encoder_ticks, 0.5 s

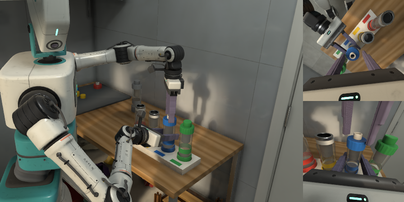R joints 39 25 -73 115 -14 -55 -117, 524 57 947, 82 48 -30, 51 -86 1, 51. L joints 96 15 -82 75 -86 101 -126, 513 54 1037, 0 0 -100, 13 99 0, 71. Torso joints 380. Camera 187 -981 1547, 21 90 -38, 98 -22 4
2495,2336,1219,3358,1886,1421,712,51,3143,2217,1110,2904,1064,3192,609,71,380

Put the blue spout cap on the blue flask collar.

2495,2335,1219,3358,1885,1422,713,38,3246,2331,1064,3005,1186,3201,818,71,380
